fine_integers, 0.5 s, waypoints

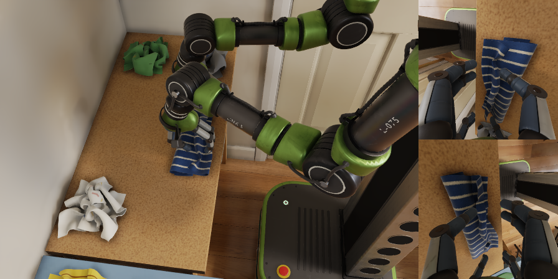R 446 -138 830, -33 1 -95, -94 4 33, 40, tips 0 -28 145, 12 29 146, -12 29 146. L 446 18 829, -32 1 -95, 95 0 -32, 40, tips 0 29 145, 12 -28 146, -12 -29 146. Base. Camera 310 586 1697, 10 -56 -82, -99 -14 -3
44579,-13762,82955,20050,-20831,-3478,4037,0,-2841,14492,1151,2872,14633,-1152,2940,14624,44614,1799,82943,-20381,-20403,3328,3979,0,2872,14487,1151,-2778,14621,-1152,-2856,14611,0,0,0

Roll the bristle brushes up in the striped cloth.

44362,-16998,82168,21280,-22865,-294,3962,0,-2923,14604,1152,2764,14703,-1152,2809,14694,44764,3498,81315,-22161,-22025,101,3971,0,2888,14531,1151,-2849,14666,-1152,-2841,14690,-4,0,0
